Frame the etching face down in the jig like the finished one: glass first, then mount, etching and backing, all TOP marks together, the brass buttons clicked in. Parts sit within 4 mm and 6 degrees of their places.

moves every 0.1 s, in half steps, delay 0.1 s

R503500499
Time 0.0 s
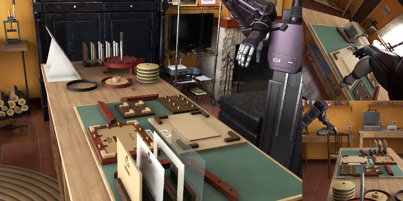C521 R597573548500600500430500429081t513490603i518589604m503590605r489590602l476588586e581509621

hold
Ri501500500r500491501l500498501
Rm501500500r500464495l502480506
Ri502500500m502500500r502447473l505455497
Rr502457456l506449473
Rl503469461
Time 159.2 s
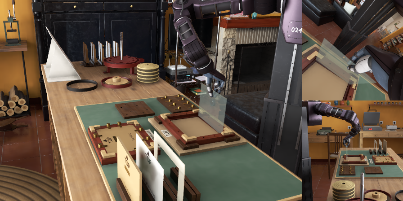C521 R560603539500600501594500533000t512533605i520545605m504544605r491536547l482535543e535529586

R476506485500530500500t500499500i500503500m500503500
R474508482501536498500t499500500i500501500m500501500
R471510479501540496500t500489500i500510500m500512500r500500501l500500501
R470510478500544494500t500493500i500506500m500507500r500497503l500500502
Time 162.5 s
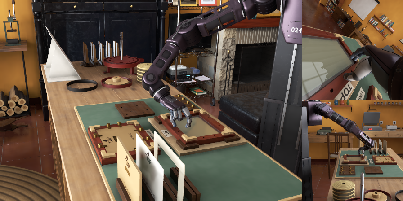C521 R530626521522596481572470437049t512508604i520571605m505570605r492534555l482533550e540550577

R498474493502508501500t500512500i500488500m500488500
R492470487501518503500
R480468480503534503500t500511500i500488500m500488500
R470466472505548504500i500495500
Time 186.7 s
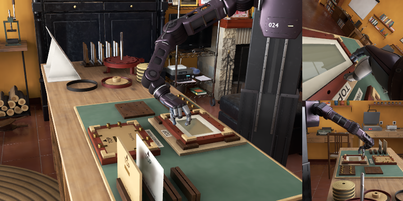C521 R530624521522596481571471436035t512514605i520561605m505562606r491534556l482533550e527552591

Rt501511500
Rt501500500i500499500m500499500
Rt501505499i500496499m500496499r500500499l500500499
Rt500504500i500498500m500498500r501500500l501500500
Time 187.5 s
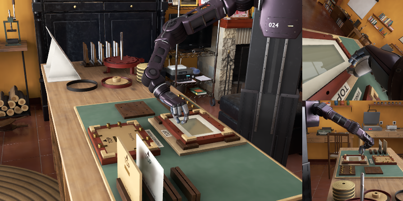C521 R530623520522596481570471435013t513527603i520553605m505553605r491533555l482533550e527552591

Rm500502501 B520517500
B528524500
B535530500
B541535500
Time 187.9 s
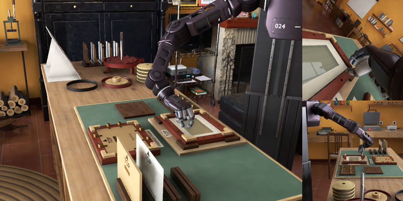C521 R535623507522596481570471435016t513525605i520554605m505554605r492534556l482533550e532551578

B546540500
B548542500
B550544500
B552545500
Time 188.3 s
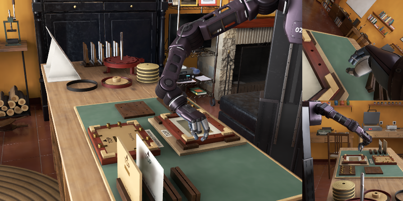C521 R545623482522596481570471435017t513525605i520554605m505554605r492534556l482533550e542551552

B551544500
B548542500
B545539500
B540535500
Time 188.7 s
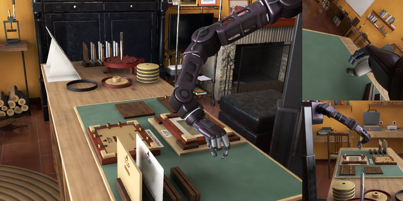C521 R555623456522596481570471435017t513525605i520554605m505554605r492534556l482533550e552552527

B535530500
B528524500
B520517500
B512511500
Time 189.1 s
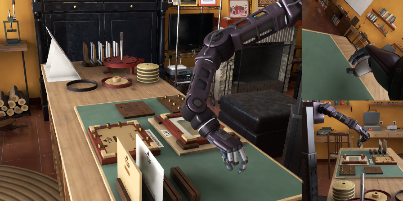C521 R561623440522596481570471435017t513525605i520554605m505554605r492534556l482533550e558552511

hold
hold
hold
hold
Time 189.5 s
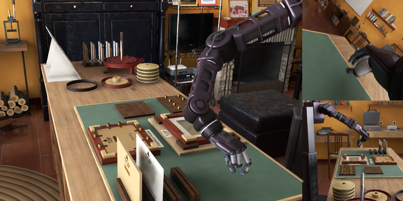C521 R561623440522596481570471435017t513525605i520554605m505554605r492534556l482533550e558551510

hold
hold
hold
hold
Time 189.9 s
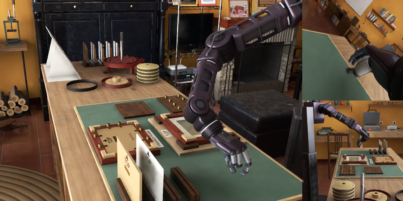C521 R562623439522596481570471435017t513525605i520554605m505554605r492534556l482533550e558552510

R485486499502514501500
R467474497503528503500
R449466494505544504500
R439466493506556506500
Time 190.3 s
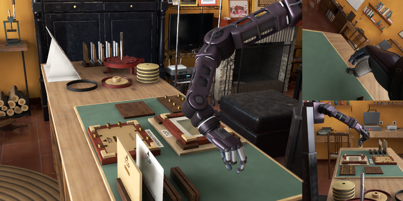C521 R556619438517596480559474424017t513525605i520554605m505554605r492534556l482533550e557548514

R431464492509568505500
R433466491509572505500
R438470490509568503500
R444472490509564503500
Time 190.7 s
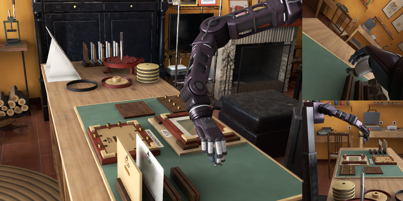C521 R542613437504598481518481404017t513525605i520554605m505554605r492534556l482533550e553539519

R454476492508554501500
R469482493504540499500e488456481
R479488494504530499500e490460480
R482488498504526499500e492466480
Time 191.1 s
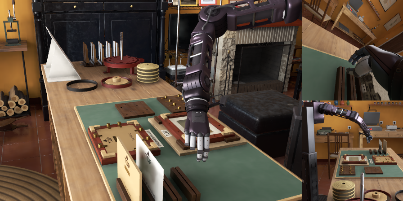C521 R533609436499599485489485402017t513525605i520554605m505554605r492534556l482533550e551530516

R484490498504526499500e495484490
R484490498503526499500e499494497
R476488496504534499500
R456478493507552498500
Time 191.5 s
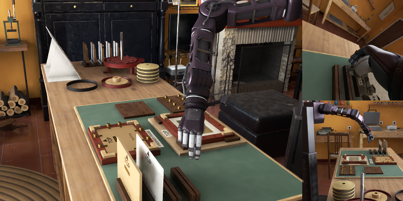C521 R529607435497599488471488405017t513525605i520554605m505554605r492534556l482533550e551528515

R439470491510570497500
R429468490508576495500
R429468490508574495500
R429470490508568495500
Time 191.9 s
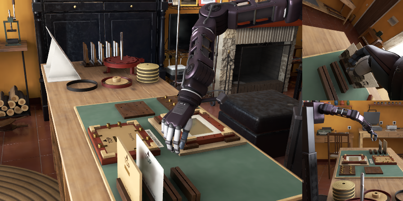C521 R516602434497600496430495429017t513525605i520554605m505554605r492534556l482533550e551530511

R431474490506562496500
R437480492504552495500
R450490493503540497500
R463504495503526497500
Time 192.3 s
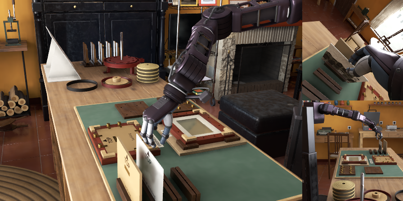C521 R503598432500600500409500459017t513525605i520554605m505554605r492534556l482533550e552532500

R480512497501514498500
R492508499
hold
hold
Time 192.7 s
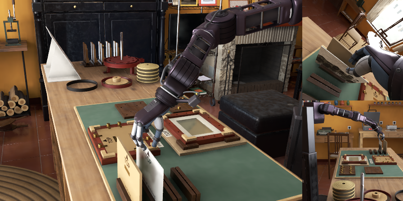C521 R500600431501600500406501465017t513525605i520554605m505554605r492534556l482533550e553534496

hold
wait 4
R503510503499500502500
R503522503
R504530501499502502500
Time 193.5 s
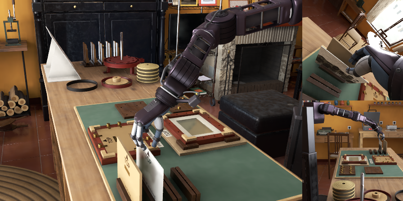C521 R500602432500600500406500465017t513525605i520554605m505554605r492534556l482533550e554535496

R502530501
R502524501
R504514499
R504506501
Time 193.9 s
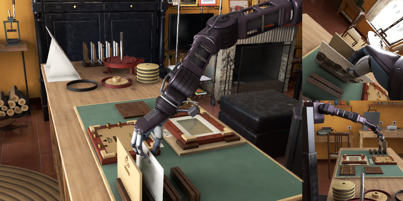C521 R500607432500600500406500466017t513525605i520554605m505554605r492534556l482533550e555537494

hold
hold
Rt500506500i500496500m500495500
hold
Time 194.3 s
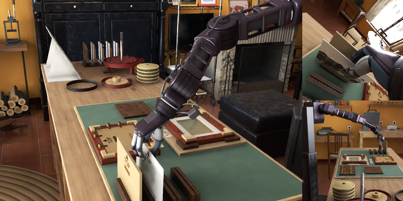C521 R500607432500600500406500466015t513526605i520553605m505553605r492534556l482533550e555538494

Ri500496500m500495500
Rt500505500i500496500m500495500
R502498501t500505500i500496500m500495500
Rt500505500i500496500m500495500
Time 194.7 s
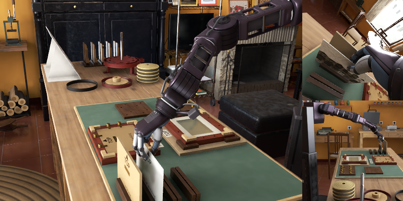C521 R500607432500600500406500466002t513533605i520548605m505546606r492534556l482533550e555538494

Rt500504500i500495500m500495500
Rt500500499i500495500m500499499
Rt500506498i500499499m500497498
Rt501512495i499498498m499495497r500500498l500500498
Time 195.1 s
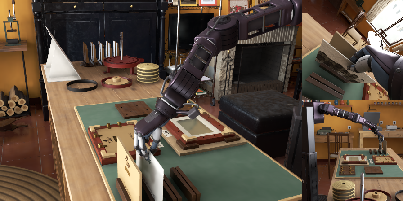C521 R499607432500600500406500466000t513533605i520544606m506544605r492534556l482533550e555538494

Rt502518493i498496497m499493496
Rr500500497l501500498
R504498501t502515494i499494498l501501498
Rm500492496r500500498
R504496501r500500498l500500498
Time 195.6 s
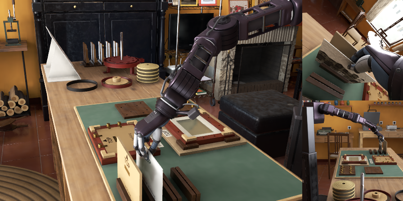C521 R500607432500600500406500465000t513535604i520545605m505545605r492534552l483534547e555538494

R504490501
R502484501r500500498l500500498
R502480501
R504476501r500500498l500501498
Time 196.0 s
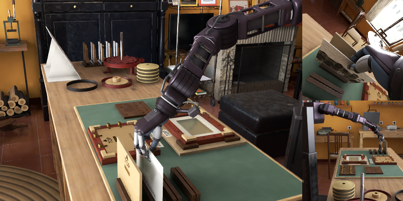C521 R499605432500600500406500466000t513535604i520545605m507544605r492533550l482533545e554537495

R504472501
R504470501
R502468501r500501499l500501499
R504468501e494480506
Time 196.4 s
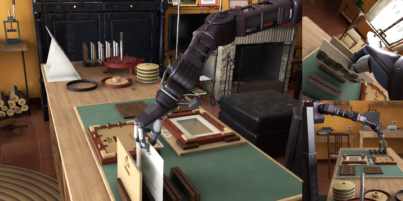C521 R499599432500600500406500466000t513535604i520545605m507544605r492534548l482535543e553534497

R504468501
R504474501
Rr500501499
R502494501
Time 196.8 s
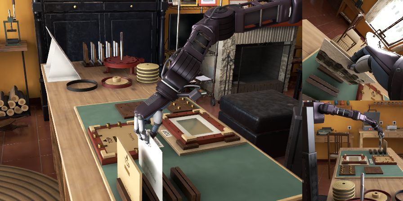C521 R500595432500600500406500466000t513535604i520545605m507544605r492535548l482535543e552531498

R502498501
hold
B499499500
B496496500
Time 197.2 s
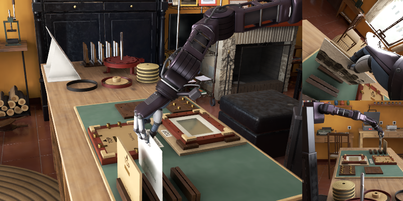C521 R499595432500600500406500466000t513535604i520545605m507544605r492535547l482535543e552531498

B489490501
B480483501
B472476501
B464469501
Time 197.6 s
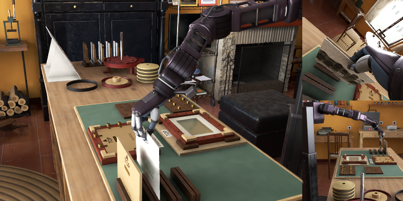C521 R496595440500600500406500465000t513535604i520545605m507544605r492535547l482535543e549531507

B458464502
B454460502
B451457502
B449456502
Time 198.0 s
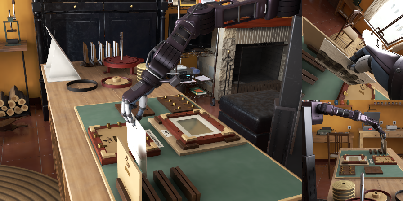C521 R486595466500600500406500465000t513535604i520545605m507544605r492535547l482535543e540531530

B449456502
B449455502
B452458502
B455461502
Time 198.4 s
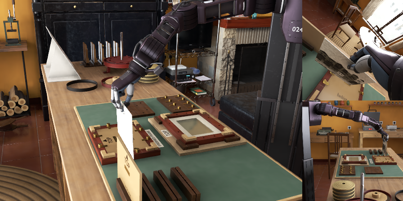C521 R477595489500600500407500464000t513535604i520545605m507544605r492535547l482535543e529531555

B461466502
B468472502
B474478501
B482484500
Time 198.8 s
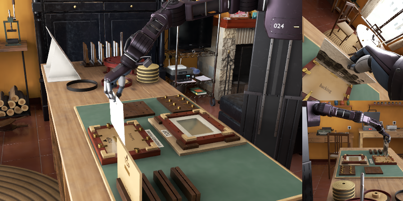C521 R470595506500600500407500464000t513535604i520545605m507544605r492535547l482535543e522531573

B490491500
hold
hold
hold
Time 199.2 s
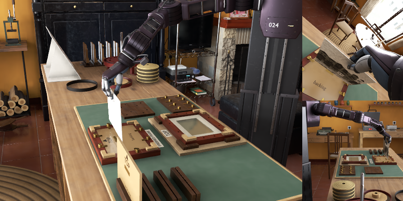C521 R469595509500600500407500464000t513535604i520545605m507544605r492535547l482535543e521531576

hold
hold
hold
hold
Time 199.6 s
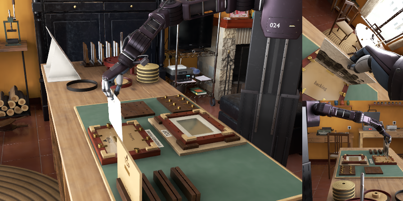C521 R469595509500600500407500464000t513535604i520545605m507544605r492535547l482535543e521531576

hold
R525492507500486500500
R547488517500470500500
R569490527500450500500
